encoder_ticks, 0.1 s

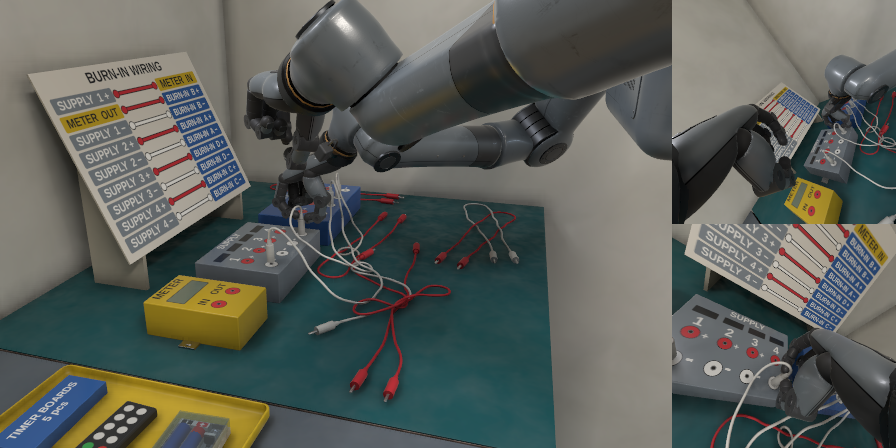R joints 20 28 -41 103 -1 -83 69, 579 -144 70, 2 1 -100, 94 -35 2, 0, tips 15 33 107, 25 54 104, 6 45 63, -14 43 56. L joints 34 92 -55 137 25 -13 56, 504 119 259, 30 -33 -90, -63 64 -44, 7, tips 17 -30 108, 25 -63 109, 6 -44 75, -13 -40 66. Torso joints 701. Base. Camera 253 761 424, 26 -90 -35, -96 -28 0
2278,2367,1580,3223,2040,1103,2836,0,15,33,107,25,54,104,6,45,63,-14,43,56,2433,3097,1419,3609,2334,1905,2681,7,17,-30,108,25,-63,109,6,-44,75,-13,-40,66,701,0,0,2048

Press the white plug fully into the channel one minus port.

2280,2367,1580,3225,2040,1096,2833,1,15,33,107,25,54,103,6,45,63,-13,43,56,2433,3096,1419,3609,2333,1905,2681,7,17,-30,108,26,-63,109,6,-44,75,-13,-41,66,702,0,0,2048
